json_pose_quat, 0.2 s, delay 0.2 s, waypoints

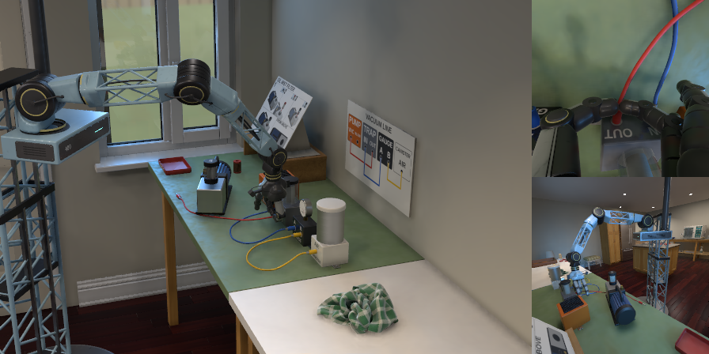R 724 452 40, -3 20 -98, -65 74 17, 0, tips 0 -15 159, 30 95 176, 0 9 161, -30 95 176. Base. Camera 1468 -2114 1218, -27 89 -36, 96 29 0
{"arm": {"position": [0.724, 0.452, 0.040], "rotation": [0.021, -0.346, 0.933, 0.101], "gripper": 0.000, "thumb": [0.000, -0.015, 0.159], "index": [0.030, 0.095, 0.176], "middle": [0.000, 0.009, 0.161], "ring": [-0.030, 0.095, 0.176]}, "base": [0.000, 0.000, 0.000]}

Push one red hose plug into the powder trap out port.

{"arm": {"position": [0.722, 0.451, 0.041], "rotation": [0.023, -0.349, 0.931, 0.101], "thumb": [0.000, -0.002, 0.151], "middle": [0.000, -0.011, 0.148], "ring": [-0.030, 0.096, 0.176]}, "base": [0.000, 0.000, 0.001]}
